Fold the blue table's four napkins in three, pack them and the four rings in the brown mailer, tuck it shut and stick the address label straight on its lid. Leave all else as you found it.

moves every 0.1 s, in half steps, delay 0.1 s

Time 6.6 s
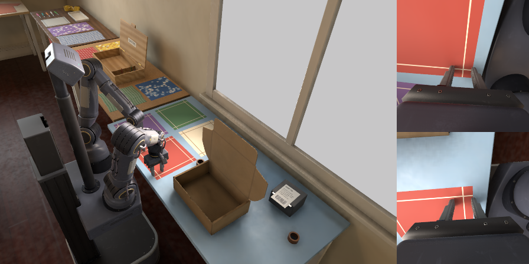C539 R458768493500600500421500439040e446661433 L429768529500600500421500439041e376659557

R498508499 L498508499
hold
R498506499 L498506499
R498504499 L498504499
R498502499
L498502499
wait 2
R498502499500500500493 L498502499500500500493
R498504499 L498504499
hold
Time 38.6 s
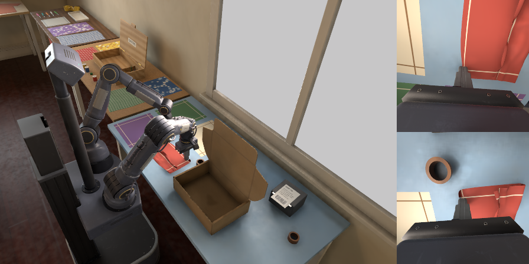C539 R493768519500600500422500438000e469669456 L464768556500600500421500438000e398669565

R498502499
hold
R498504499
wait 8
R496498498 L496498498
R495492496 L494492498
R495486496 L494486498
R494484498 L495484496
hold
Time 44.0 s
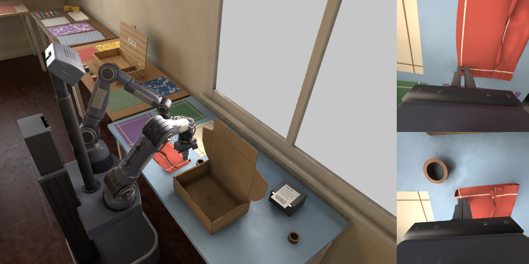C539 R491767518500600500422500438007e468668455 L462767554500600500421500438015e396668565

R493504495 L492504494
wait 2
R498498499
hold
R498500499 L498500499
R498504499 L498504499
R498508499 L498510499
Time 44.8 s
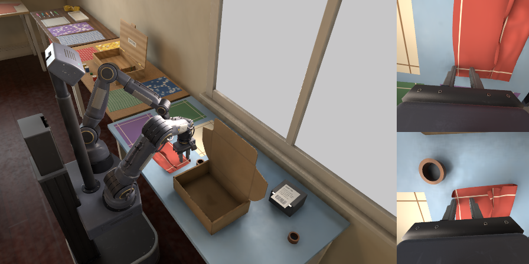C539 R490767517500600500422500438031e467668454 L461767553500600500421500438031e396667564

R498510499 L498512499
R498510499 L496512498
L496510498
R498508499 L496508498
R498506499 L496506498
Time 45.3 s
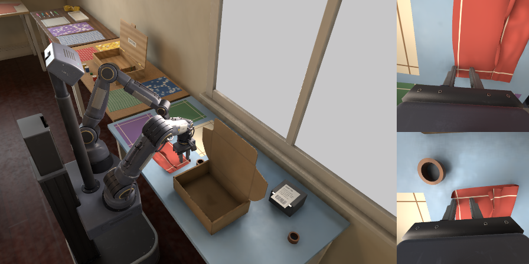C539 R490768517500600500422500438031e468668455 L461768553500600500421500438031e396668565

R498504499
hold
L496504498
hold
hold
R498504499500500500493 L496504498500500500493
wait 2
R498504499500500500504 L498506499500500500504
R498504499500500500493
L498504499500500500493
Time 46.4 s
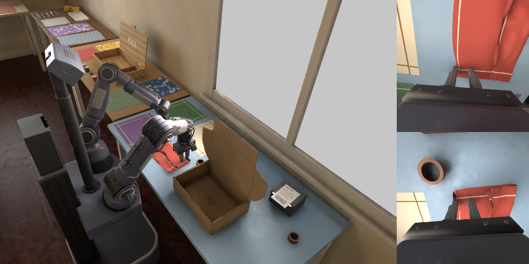C539 R490768517500600500422500438024e468668455 L461768553500600500421500438025e396668564

hold
R498504499500500500493
R498504499500500500493 L498504499500500500493
R497504497500500500494
R497504497500500500496 L496504500500500500495
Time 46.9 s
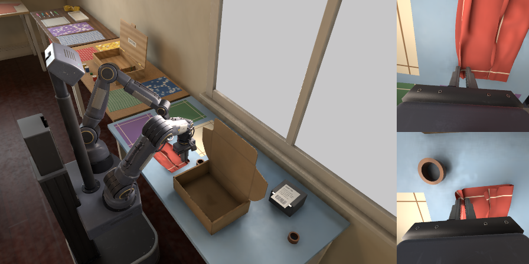C539 R490768517500600500422500438011e468668455 L461768553500600500421500438013e396668564

R498504499500500500497
R498504499 L497506501502498501497
R498504499500500500497
L498504499500500500500
hold
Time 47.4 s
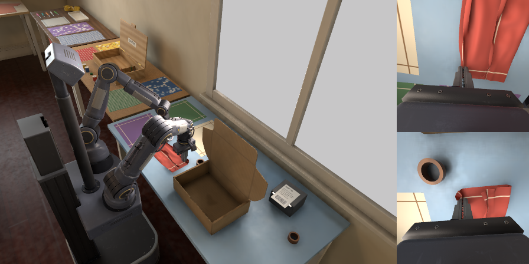C539 R490768517500600500422500438001e467668455 L461768553500600500422500438002e396668564

R498504499500500500504 L497504501500500500497
hold
hold
L498504499500500500504
hold
hold
L497506501
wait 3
R496498498501500498500 L496498498503500499500
R495492496502500496500 L494492498503500497500
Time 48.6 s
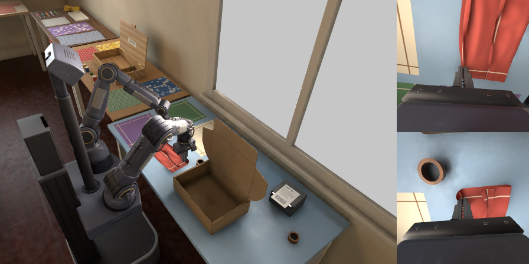C539 R490768517500600501422501438001e467668454 L461768553500600500421501438002e396667564

R492482494502500494500 L492484494504500495500
R490476494504500495500 L490476494504500495500
R488474493505500493500 L489474491505500493500
R489476491508500492500 L489474491506500492500
R485474489509500489500 L485474489509500489500
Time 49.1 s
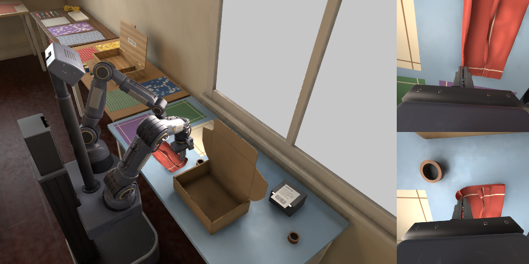C539 R488764516505600504422506438001e463665451 L459764552505600504422506438002e391665563

R482474486510500487500 L481474488510500487500
R480476485511500485500 L480478485511500485500
R480482485513500484500 L480482485511500483500
R478492484513500484500 L478490484513500484500
R478498484514500482500 L478496484514500482500
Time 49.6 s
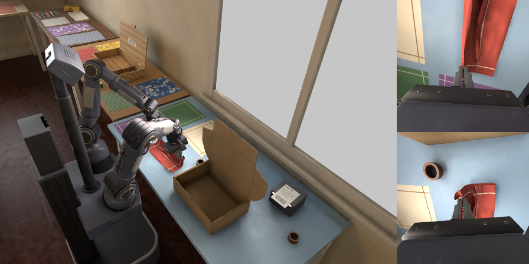C539 R484758512517597514424522440001e453662441 L455758548518598513423522440002e381661559

R477502484515500480500 L479502483515500480500
R479504483515500480500 L479504483515500480500
R483506484513500484500 L480506485513500484500
R484508487511500485500 L481510488512500488500
R485510489509500489500 L485512489511500489500
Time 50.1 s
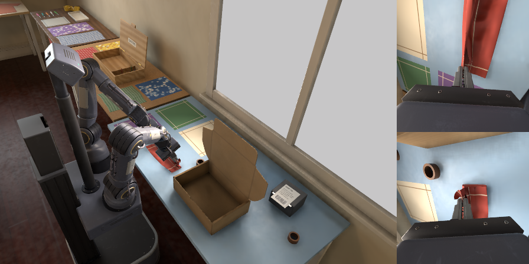C539 R479759508532591526429541443001e444660432 L450759544532591525428541444002e374658554

R486512492508500490500 L487512490509500489500
R490512494508500492500 L490510492506500492500
R490510494505500493500 L490510494505500493500
hold
L496502498501500498500
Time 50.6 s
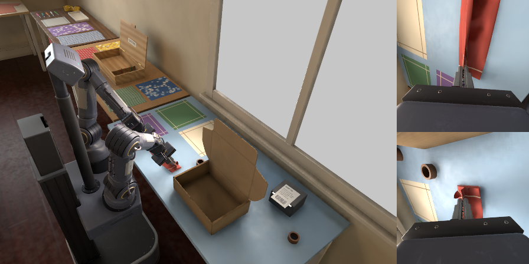C539 R476762506539587531432550446001e441660430 L447762542539587531432550447002e374658552

R498500499
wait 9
R498496499501500498528 L500498500500500500528
R498494499 L500494500
R498492499500500500500 L498492499
R500490500499500502500 L497490501
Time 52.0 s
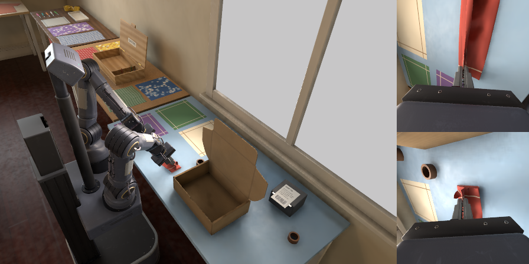C539 R476762506539586531432550446004e441660430 L447762542539587531432550446002e374658551

R498490499496500505500 L497490501496500505500
R497490497492500510500 L496490498491500511500
R496490498488500512500 L496492498489500515500
R496492498488500514500 L497492497489500515500
R497496501489500517500 L498494499488500514500
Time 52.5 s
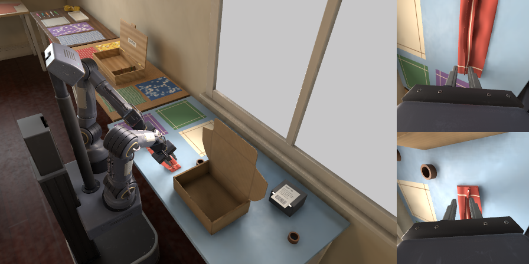C539 R476760506534590527429543444029e441660429 L447760542533590526429543444030e372658553

R500496500488500519500 L500494500487500516500
R502494501486500518500 L502496501486500518500
R503494503486500518500 L504496502486500518500
R503496503486500518500 L503496503486500518500
R503496503486500518500 L502494505486500518500
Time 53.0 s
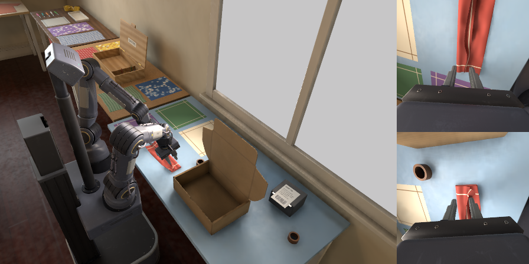C539 R476758506519597516424525440029e445660434 L448759542520597515424525440030e375659556

R505496504487500516500 L503496503487500516500
R505496504488500514500 L505496504489500515500
R503496503488500512500 L503496503490500513500
R501496503491500511500 L503496503491500511500
R501496503494500510500 L501496503492500510500
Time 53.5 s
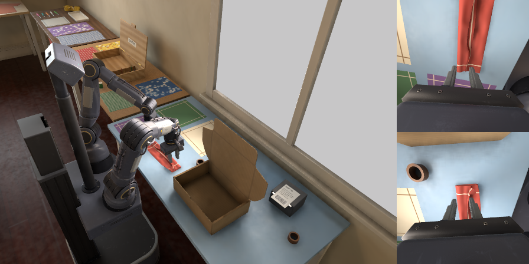C539 R478758507505600504422507438029e452661440 L449758544505600504422507438030e380661559

R502498501495500507500 L502498501495500507500
L500498500497500503500
hold
R498498499500500500500
L498500499
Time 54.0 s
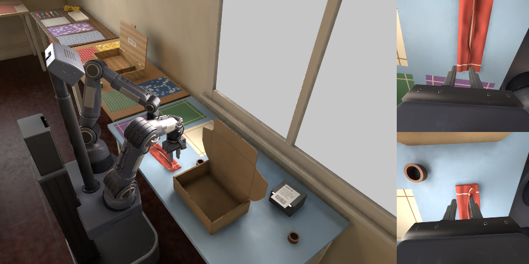C539 R478757508500600500422500438029e454662443 L449757544500600500421500438030e382661560

hold
hold
R501502503499500502493 L500502500499500502493
R505506504 L503506503
R506508507497500501500 L507510505499500502500
R506510507497500501493 L507510505499500502500
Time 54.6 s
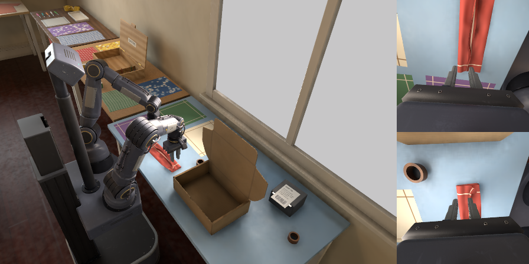C539 R479759508499600499422499438022e456662444 L450759545499600499421499438023e384662561

R502512505 L505512504499500502493
R502514501499500502493 L501514503
R500516500 L498516499500500500494
R498520499500500500497 L498520499
R496520498 L498520499500500500497
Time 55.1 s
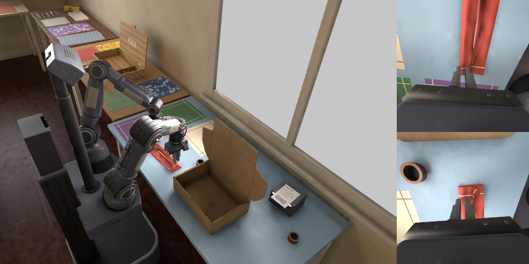C539 R480762509498600498422497438002e458663447 L451762545498600499421498438010e386663561

R496516498500500500497 L496518500
R498514499 L496514498500500500497
R498514499 L498512499
R498510499 L498510499
R498506499 L498508499
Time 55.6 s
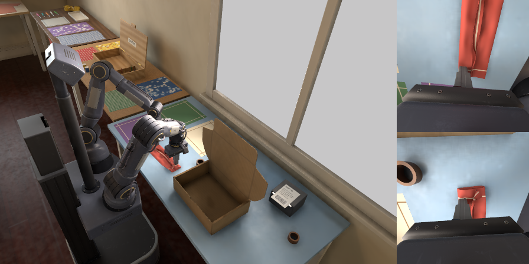C539 R480767509498600498422497438000e460664449 L451766545498600499421497438000e389664561

R498502499
hold
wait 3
R498500499 L498500499
R498502499 L498502499
L498504499
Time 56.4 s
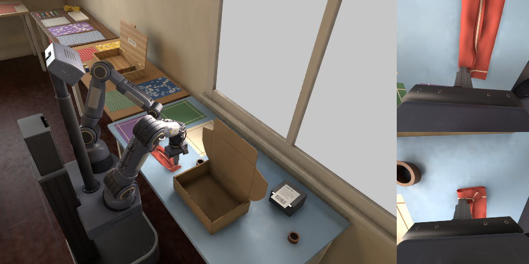C539 R480767509498600498422497438000e460664449 L451767545498600499421498438000e390664561

R498502499
R498502499 L498502499
R498502499 L498502499
R498502499 L498504499
hold
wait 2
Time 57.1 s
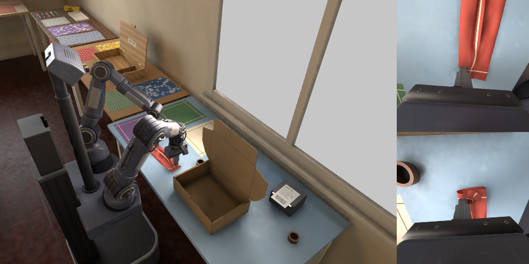C539 R480768509498600498422497438000e461664450 L451768545498600499421498438000e390664561

R495502496500500500540 L494504498500500500540
R487502490500500500540 L486504492500500500540
R480502485500500500540 L478502484500500500540
R475502481500500500540 L475502481500500500540
R475500481500500500540 L477502482500500500540
R477500482500500500540 L478502484499500502540
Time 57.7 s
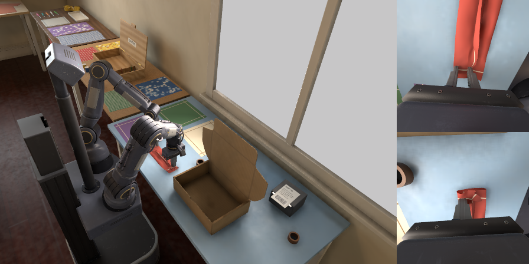C539 R476768506498600499422498438000e458663447 L447768542498600499421498438029e388663561

R481502488500500500540 L481502488499500502528
R490500494500500500540 L488502493
R494500498500500500540
L496504498
R498502499
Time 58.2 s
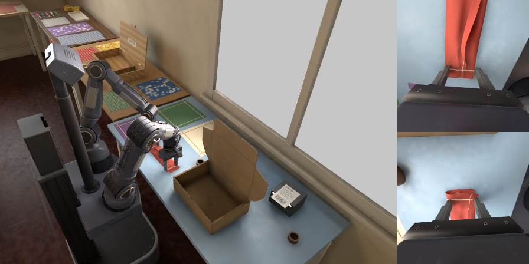C539 R473768504498600499422498438060e456662445 L445768540498600499422498438064e386662560

hold
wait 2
R498494499 L496496498
R498486499 L496488498500500500500
R498476499 L498478499
R498470499501500498500 L496472498501500498500
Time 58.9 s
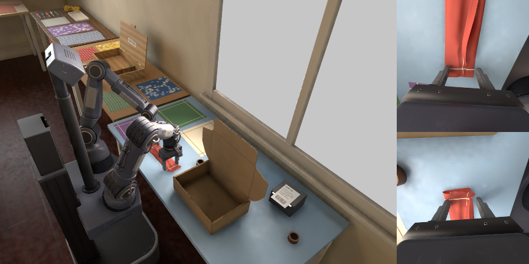C539 R473766504498600499422498438064e455662444 L444767540498600499422498438064e385662560

R498470499 L498470499
R498472499501500498500 L498472499501500498500
R500476500501500498500 L500476500
R500482500 L498482499501500498500
R498490499501500498500
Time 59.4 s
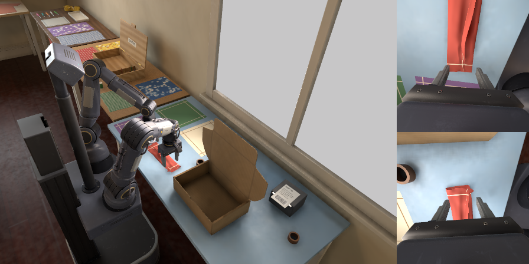C539 R473760504500600500422500438064e452661441 L444760540500600500422499438064e380661559

L498496499
hold
hold
R498498504500500500493 L509498510500502500493
R497498507 L519498521
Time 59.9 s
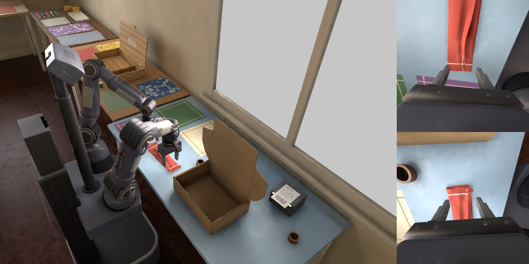C539 R473759504500600500422500438064e451661440 L445759541500600500421500438064e380661560

R498498510 L530498532500504500500
R498500510499500502493 L534498538
R496498514 L540496545501504498493
R496498516499500502493 L543496548501506498500
R496498516 L548494551500506500493
